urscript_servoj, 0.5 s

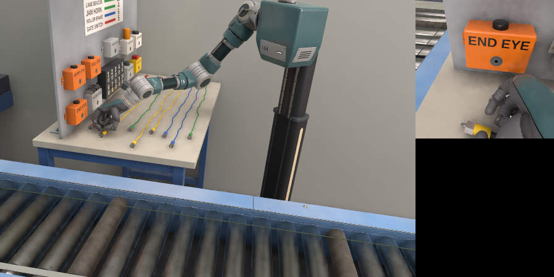R joints 23 26 -21 79 3 -53 87, 671 -256 870, 43 34 -84, 60 -80 -1, 12, tips 17 28 107, 17 66 108, 6 43 74, -10 40 67, -21 39 59. Torso joints 804. Base. Camera 1139 988 1486, -56 -71 -43, -81 58 9
servoj([0.4025, 0.4551, -0.3738, 1.3740, 0.0559, -0.9229, 1.5213])
rq_move(222)
set_thumb([0.017, 0.028, 0.107])
set_index([0.017, 0.066, 0.108])
set_middle([0.006, 0.043, 0.074])
set_ring([-0.010, 0.040, 0.067])
set_little([-0.021, 0.039, 0.059])
set_torso([0.804])
set_base([0.000, 0.000, 0.0000])

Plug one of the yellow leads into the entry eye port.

servoj([0.4220, 0.4379, -0.3761, 1.2856, 0.0478, -0.8576, 1.5148])
rq_move(221)
set_thumb([0.017, 0.028, 0.106])
set_base([0.000, 0.000, -0.0001])
